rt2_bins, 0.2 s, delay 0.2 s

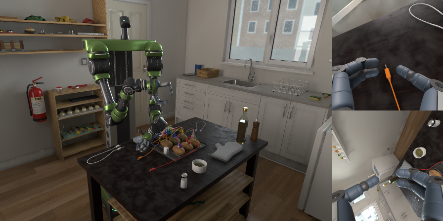R 672 -33 1223, 56 64 -52, -39 -36 -85, 34, tips 0 -26 129, 12 24 131, -12 25 131. L 440 -118 815, 19 -73 -65, -93 8 -35, 34, tips 0 26 130, 12 -25 130, -12 -25 131. Base. Camera 1618 -719 1549, -78 54 -32, 57 82 2

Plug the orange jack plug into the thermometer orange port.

0 128 128 128 128 128 128 187 128 128 128 128 128 128 128 128 128 132 129 117 128 128 128 212 128 127 128 128 130 128 128 129 128 128 128 128
